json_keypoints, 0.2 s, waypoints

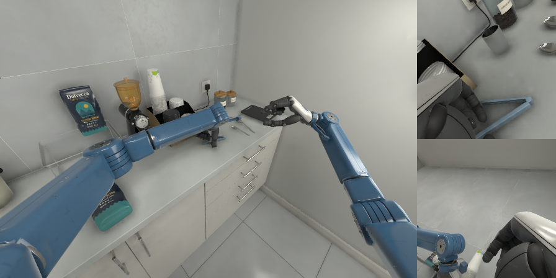R 835 -232 208, 7 92 -38, 4 38 93, 22, tips 21 36 176, 22 97 178, 9 62 106, -14 57 94, -31 56 84. L 898 30 -3, -1 0 -100, -89 -45 1, 12, tips 24 -43 154, 25 -90 155, 9 -62 106, -14 -57 94, -30 -56 85. Camera 147 2 588, 80 4 -60, 5 -100 0
{"right": {"points": [826.7, -342.8, 252.9, 834.2, -239.9, 188.2, 836.0, -224.2, 227.0], "thumb": [21.3, 36.3, 176.5], "index": [21.8, 97.1, 177.9], "middle": [8.9, 61.9, 105.8], "ring": [-14.2, 57.0, 93.5], "little": [-30.6, 55.7, 84.3]}, "left": {"points": [899.0, 29.5, 116.6, 884.0, 22.8, -3.3, 912.3, 37.0, -3.5], "thumb": [24.4, -42.8, 154.3], "index": [25.0, -89.9, 155.0], "middle": [8.9, -61.6, 105.7], "ring": [-14.4, -56.9, 93.7], "little": [-30.2, -55.6, 84.8]}}

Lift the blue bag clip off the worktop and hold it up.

{"right": {"points": [828.2, -343.7, 252.2, 835.3, -240.9, 187.2, 837.4, -225.0, 226.2], "thumb": [21.3, 36.1, 176.5], "index": [21.5, 97.5, 177.9], "middle": [8.8, 61.8, 105.9], "ring": [-13.7, 56.7, 94.0], "little": [-29.7, 55.9, 84.6]}, "left": {"points": [896.6, 30.2, 104.9, 882.3, 23.4, -15.1, 910.9, 37.7, -15.1], "thumb": [24.1, -42.2, 154.2], "index": [23.9, -91.0, 156.4], "middle": [8.8, -61.1, 105.3], "ring": [-13.7, -56.7, 93.9], "little": [-30.4, -55.7, 85.0]}}
